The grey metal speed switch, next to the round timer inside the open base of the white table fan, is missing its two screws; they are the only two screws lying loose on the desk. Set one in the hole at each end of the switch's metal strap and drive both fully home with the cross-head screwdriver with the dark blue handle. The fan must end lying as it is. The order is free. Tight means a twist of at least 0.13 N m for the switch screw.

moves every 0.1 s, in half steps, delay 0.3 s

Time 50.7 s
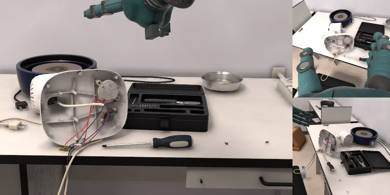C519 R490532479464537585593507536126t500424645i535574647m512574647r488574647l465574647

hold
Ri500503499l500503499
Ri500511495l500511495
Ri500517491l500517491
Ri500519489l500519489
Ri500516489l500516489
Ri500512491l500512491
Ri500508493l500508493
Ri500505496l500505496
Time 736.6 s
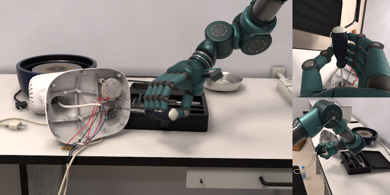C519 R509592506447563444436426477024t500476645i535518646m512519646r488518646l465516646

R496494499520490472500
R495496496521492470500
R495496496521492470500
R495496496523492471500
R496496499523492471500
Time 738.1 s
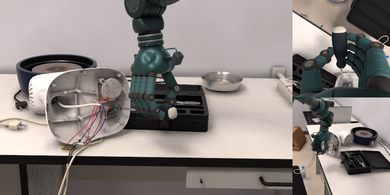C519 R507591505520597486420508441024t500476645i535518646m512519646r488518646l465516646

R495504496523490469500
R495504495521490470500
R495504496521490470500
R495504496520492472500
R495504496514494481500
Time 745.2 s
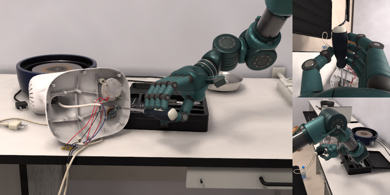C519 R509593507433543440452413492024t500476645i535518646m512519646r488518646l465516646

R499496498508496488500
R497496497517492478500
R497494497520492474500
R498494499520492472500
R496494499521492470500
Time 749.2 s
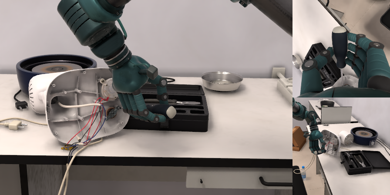C519 R506592505556582516439553441024t500477645i535518646m512519646r488518646l465516646

R499500502
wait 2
R499500502499502504500
R499498502496502507500
R499498504492504512500
R499498504490504514500
R501498504489504516500
R501498504489504516500
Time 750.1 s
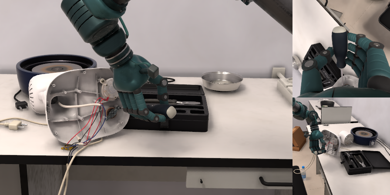C519 R506592505552584512436549441024t500477645i535518646m512519646r488518646l465516646

R501498504489506518500
R501498504486506521500
R503496505485506523500
R503498505486506521500
R501498504484506520500
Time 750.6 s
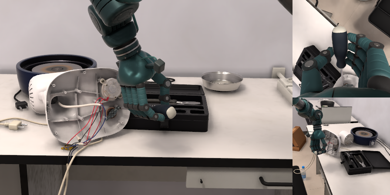C519 R506591505540592502427533440024t500477645i535518646m512519646r488518646l465516646

R501498504483506522500
R503498505485506523500
R503500505485506523500
R503500505486506521500
R503498505484506520500
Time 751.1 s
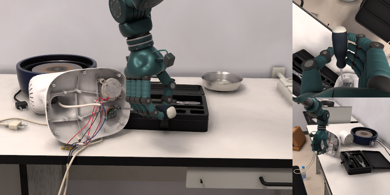C519 R507591505523597488420512441024t500477645i535518646m512519646r488518646l465516646

R503498505483506522500
R503500505485506523500
R503500505486506521500
R503500505484506520500
R503500505483506522500
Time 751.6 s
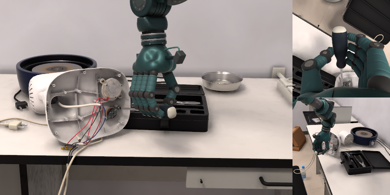C519 R507591506505597475417490445024t500477645i535518646m512519646r488518646l465516646

R503500505485506523500
R503502503485508523500
R501502502486508521500
R503502505484506520500
R503502505483506522500
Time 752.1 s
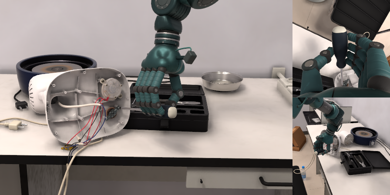C519 R508591506486592464418469452024t500477645i535518646m512519646r488518646l465516646

R503502505485506523500
R501502502486506521500
R501502502484506520500
R503502505484506520500
R503502505486506521500
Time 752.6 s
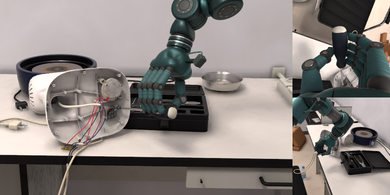C519 R508592506469583454423450461024t500477645i535518646m512519646r488518646l465516646

R501502502485506523500
R501504502483506522500
R501504502484506520500
R503504503486506521500
R501504502485506523500
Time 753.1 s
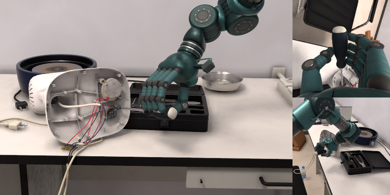C519 R509592507453570446432432472024t500477645i535518646m512519646r488518646l465516646

R501504502483506522500
R501504502484506520500
R501504504486506521500
R499502502486506521500
R501502502490504514500
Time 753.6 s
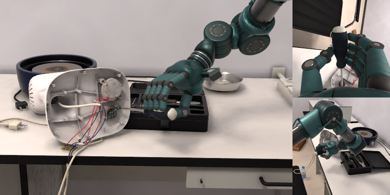C519 R509593507439553441444419485024t500477645i535518646m512519646r488518646l465516646

hold
R498500501
hold
hold
R500500500
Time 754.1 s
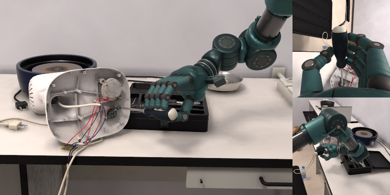C519 R509593507433543439451413492024t500477645i535518646m512519646r488518646l465516646

R501500496
R502498494
R501498496501500498500
R499496498507498490500
R496496499516494480500
R497494497520490472500
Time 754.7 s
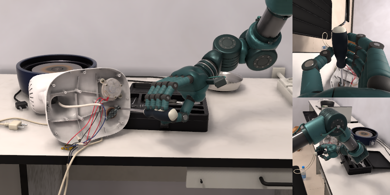C519 R509593506433543439451413492024t500476645i535518646m512519646r488518646l465516646

R498494499521490470500
R496494499521492470500
R496494499523492471500
R496494499522492473500
R494494498523492471500
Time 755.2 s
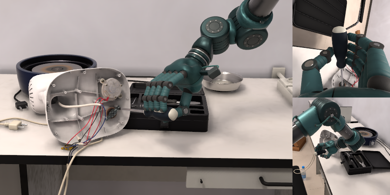C519 R509592506452568445433431474024t500476645i535518646m512519646r488518646l465516646

R495496496521492470500
R495494496521492470500
R497496497521492470500
R495496496523490471500
R494496498523490471500
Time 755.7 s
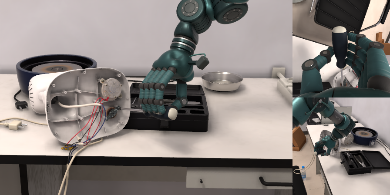C519 R508592506473585455422453459024t500476645i535518646m512519646r488518646l465516646

R494496498523492471500
R495498496521492470500
R493500496521492470500
R493498496523490471500
R493498496522490473500
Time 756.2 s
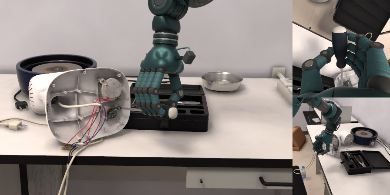C519 R508591505499596471417483447024t500476645i535518646m512519646r488518646l465516646

R495500496523492471500
R494502498523492471500
R493500496523490471500
R493502496521490470500
R495504496521492469500
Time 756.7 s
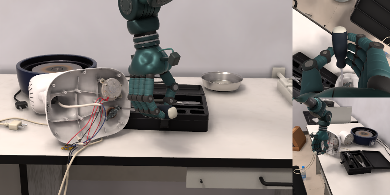C519 R507591505525596490421514441024t500476645i535518646m512519646r488518646l465516646

R495504496521492469500
R495504495523490471500
R495504495520490472500
R497504497514494481500
hold
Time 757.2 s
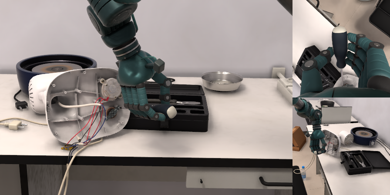C519 R506591504549587509433544440024t500477645i535518646m512519646r488518646l465516646

hold
R500500500
hold
R499500502
hold
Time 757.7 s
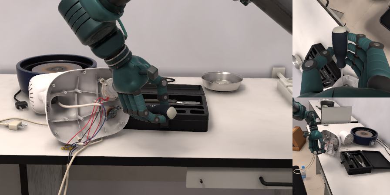C519 R506591504555582515438553441024t500477645i535518646m512519646r488518646l465516646

R499500504
hold
hold
R499500502
hold
hold
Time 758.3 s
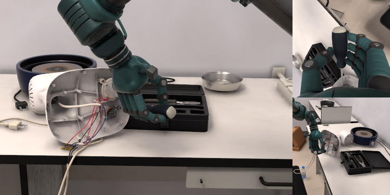C519 R506592504555582515438553441024t500477645i535518646m512519646r488518646l465516646

hold
R498500501
hold
R499500502
hold
R499498502499502504500
